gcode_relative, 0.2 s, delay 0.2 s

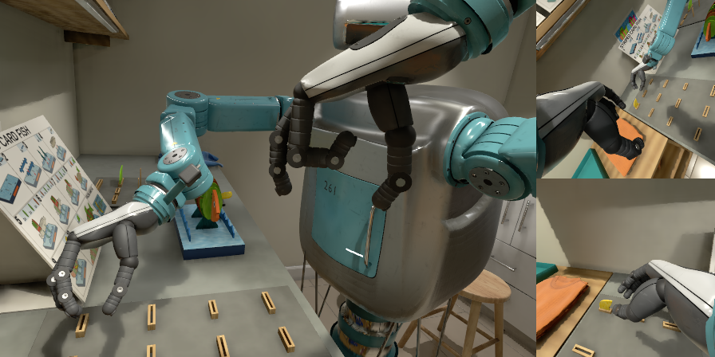R 622 76 126, 23 67 -71, 96 -28 4, 22, tips 15 28 124, 24 65 125, 7 65 125. L 451 266 316, 0 0 -100, -77 64 0, 44, tips 15 -6 121, 15 -87 122, 6 -44 74. Base. Camera 643 465 399, -52 -81 -28, -85 52 9

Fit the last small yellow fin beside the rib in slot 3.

T1 G91 G1 X9.2 Y7.6 Z-12.4 A0.0 B0.0 C0.0 S22.2
T2 G91 G1 X0.0 Y0.0 Z0.0 A0.0 B0.0 C0.0 S44.4
